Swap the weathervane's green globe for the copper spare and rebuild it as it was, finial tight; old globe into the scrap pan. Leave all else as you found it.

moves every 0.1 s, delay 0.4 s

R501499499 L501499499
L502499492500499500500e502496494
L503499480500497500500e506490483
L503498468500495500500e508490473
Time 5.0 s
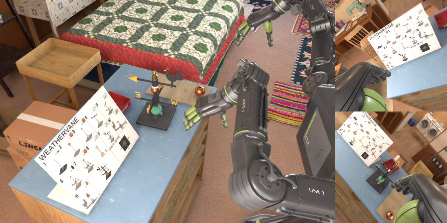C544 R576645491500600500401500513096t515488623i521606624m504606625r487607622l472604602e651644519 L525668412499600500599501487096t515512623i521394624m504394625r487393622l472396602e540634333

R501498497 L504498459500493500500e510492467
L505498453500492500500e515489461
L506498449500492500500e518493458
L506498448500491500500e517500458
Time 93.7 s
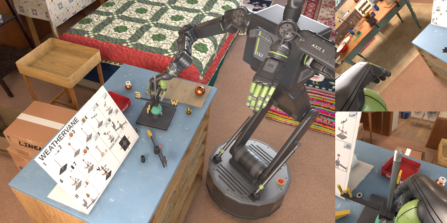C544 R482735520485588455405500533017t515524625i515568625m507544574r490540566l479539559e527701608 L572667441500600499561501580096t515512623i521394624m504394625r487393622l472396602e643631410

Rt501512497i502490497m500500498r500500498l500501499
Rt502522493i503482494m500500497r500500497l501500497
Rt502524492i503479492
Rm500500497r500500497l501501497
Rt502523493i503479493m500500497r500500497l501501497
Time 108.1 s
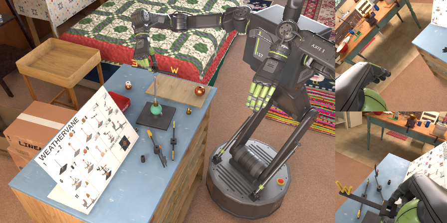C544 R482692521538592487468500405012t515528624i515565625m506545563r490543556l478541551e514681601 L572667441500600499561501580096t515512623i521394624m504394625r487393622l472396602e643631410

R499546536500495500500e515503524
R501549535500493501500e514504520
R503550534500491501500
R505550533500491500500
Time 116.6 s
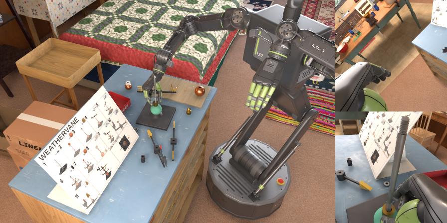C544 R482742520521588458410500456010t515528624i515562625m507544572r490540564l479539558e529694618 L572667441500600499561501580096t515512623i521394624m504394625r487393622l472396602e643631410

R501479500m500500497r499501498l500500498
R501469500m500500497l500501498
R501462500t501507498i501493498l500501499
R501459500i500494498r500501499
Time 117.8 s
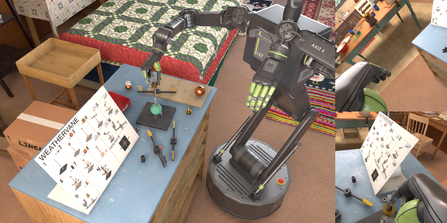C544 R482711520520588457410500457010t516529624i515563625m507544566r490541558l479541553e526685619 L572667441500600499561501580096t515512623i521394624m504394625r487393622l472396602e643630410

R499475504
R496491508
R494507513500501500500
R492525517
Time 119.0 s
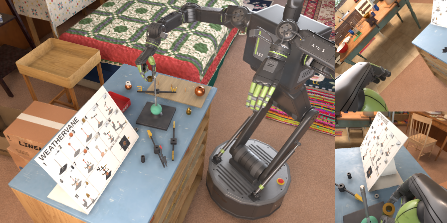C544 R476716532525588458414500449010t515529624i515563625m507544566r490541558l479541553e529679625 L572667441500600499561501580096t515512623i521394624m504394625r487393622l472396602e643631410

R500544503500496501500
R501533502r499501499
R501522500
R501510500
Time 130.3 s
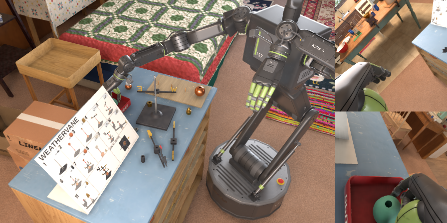C544 R426756537500600500407500462032t515514625i516577625m506545563r489543556l478542551e515696581 L572667441500600499561501580096t515512623i521394624m504394625r487393622l472396602e643631410

R501499500
hold
hold
hold
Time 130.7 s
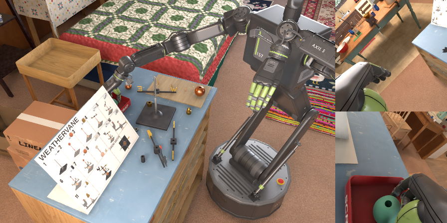C544 R426756537500600500407500462032t515514625i516577625m506545563r489543556l478542551e515696581 L572667441500600499561501580096t515512623i521394624m504394625r487393622l472396602e643631410

R501498500
hold
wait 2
Rt502520497i501481497
R502499500t501510499i501491499
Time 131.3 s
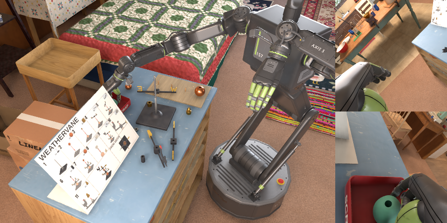C544 R426756537500600500407500462032t515514625i516577625m506545563r489543556l478542551e515696581 L572667441500600499561501580096t515512623i521394624m504394625r487393622l472396602e643631410

R502500501t500499500i501500500
Rt500497500i501502500
Rt500495500i500504500
R501499500t500490500i500511500m500499503r500499502l500499502
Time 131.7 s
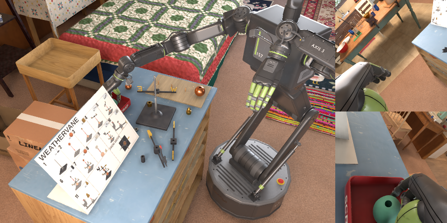C544 R426756537500600500407500462032t516514625i515577625m506545563r489543556l478542551e515696581 L572667441500600499561501580096t515512623i521394624m504394625r487393622l472396602e643631410

Ri499511500m500499507r500499504
Rt499495500i499507500m500498508r501497505l501498506
Rm500499507r500499506l501499503
R502492500m500500505r500500504
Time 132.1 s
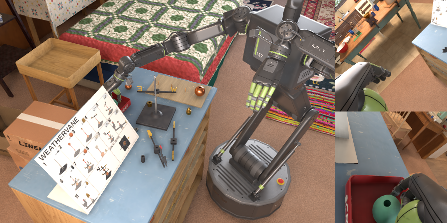C544 R426756537500600500407500462040t516509625i516582625m506545563r490542556l478542551e515696581 L572667441500600499561501580096t515512623i521394624m504394625r487393622l472396602e643631410

R502484500t500501500r500501503l501499503
R501475500r500500502
R502467500r500500502
R507464494499503500500r500500502l500500502
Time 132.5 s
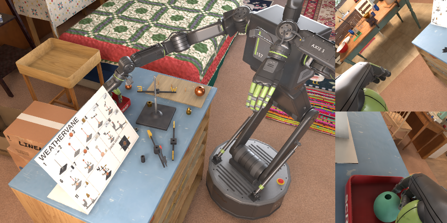C544 R426755537500600500407500462047t515504625i515589625m506543572r490540563l478540556e515696581 L572667441500600499561501580096t515512623i521394624m504394625r487393622l472396602e643631410

R514464485499507500500
R522464474499512499500
R529463466499516499500
R533463460499519499500
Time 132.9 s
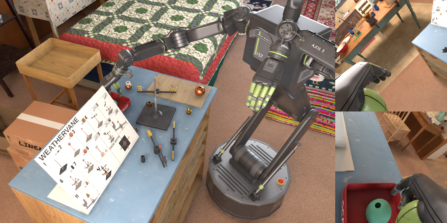C544 R427743536500600500407500464047t515504625i515589625m506543574r490540565l479539559e514693586 L572667441500600499561501580096t515512623i521394624m504394625r487393622l472396602e643631410

R534463459499519499500
R535462458498519499500e494490467
R535463460498520499500
R533468462499520499500
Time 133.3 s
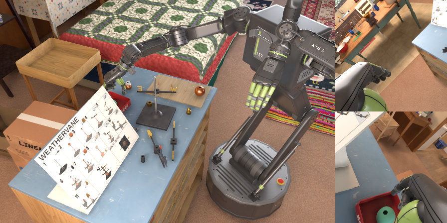C544 R437728523500600498401499486047t515504625i515589625m506543574r490541566l479539560e513691583 L572667441500600499561501580096t515512623i521394624m504394625r487393622l472396602e643631410

R531478464499520498500
R526492470499520499500
R520508479499520499500
R513525488499520499500
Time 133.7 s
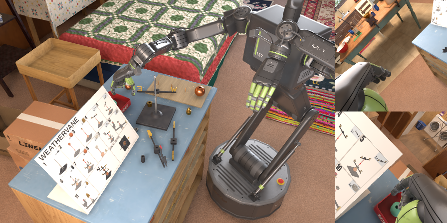C544 R450713505498600495401499515047t515504625i515589625m506543574r490541566l479539560e511688569 L572667441500600499561501580096t515512623i521394624m504394625r487393622l472396602e643631410

R507541496499519500500
R502552501499517500500
R500560505499517500500e512520489
R500557506499516500500e511516488
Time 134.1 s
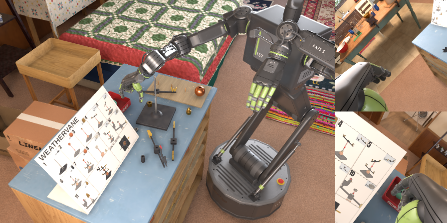C544 R459716495497600494410500544047t515504625i515589625m506543574r490541566l479539560e514689554 L572667441500600499561501580096t515512623i521394624m504394625r487393622l472396602e643631410

R499551506500514501500
R499539505500511501500
R500528503499508500500
R501515502499505500500
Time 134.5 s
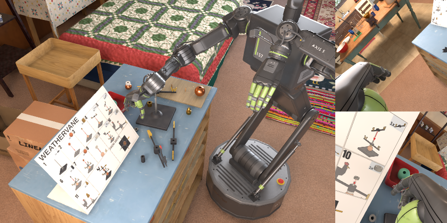C544 R459740496495600494424500565047t515504625i515589625m506543574r490541566l479539560e519697549 L572667441500600499561501580096t515512623i521394624m504394625r487393622l472396602e643631410

R501505502
hold
hold
hold
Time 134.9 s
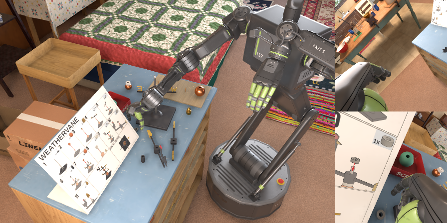C544 R458753497494600494433500574047t515504625i515589625m506543574r490541566l479539560e522700545 L572667441500600499561501580096t515512623i521394624m504394625r487393622l472396602e643631410

hold
hold
R500498502
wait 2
Ri500499500
R501500500t500511500i500488500
R501502500
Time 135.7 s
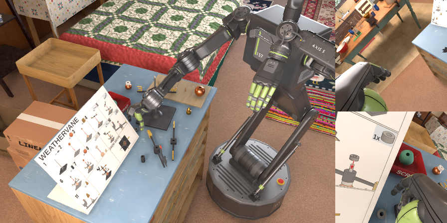C544 R458753498493600494433500574047t515504625i515589625m506543574r490541566l479539560e522701545 L572667441500600500561501580096t515512623i521394624m504394625r487393622l472396602e643631410

R501503501t500510500i500488500
R500504502t500509500i500495500
R500505501t500508500i500495500
R501507501t500499500
R501507501t501505499i501489499m500500499r500500498l500500499
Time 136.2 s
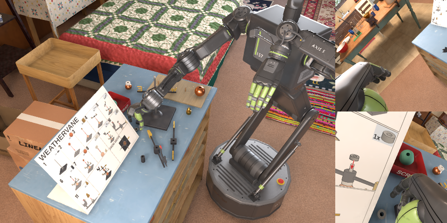C544 R458754497493600494433500574033t515513625i515579625m506543574r490541566l479539560e523701545 L572667441500600499561501580096t515512623i521394624m504394625r487393622l472396602e643631410

R500507501t500503499i500497499m500500501r500499500
R500506501t501512498i501491498m500500498r500500498l500500498
R501505501t500501500i500503500m500500501r500500501l500500501
R501504501
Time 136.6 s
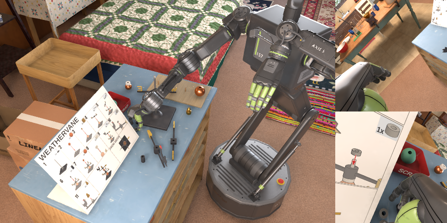C544 R458757497493600494433500574025t515519625i515573625m506543574r490541566l479539560e523702544 L572667441500600499561501580096t515512623i521394624m504394625r487393622l472396602e643631410

R501502501i499505501
hold
hold
hold
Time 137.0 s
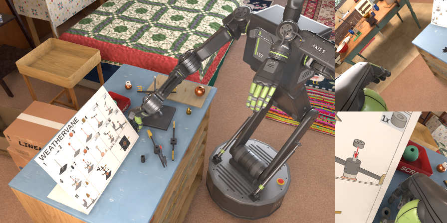C544 R458760497493600494433500574015t516526624i516568624m506543573r490540565l478539559e524702543 L572667441500600499561501580096t515512623i521394624m504394625r487393622l472396602e643631410

R501500501
R501501501
R501503501
R501499501
hold
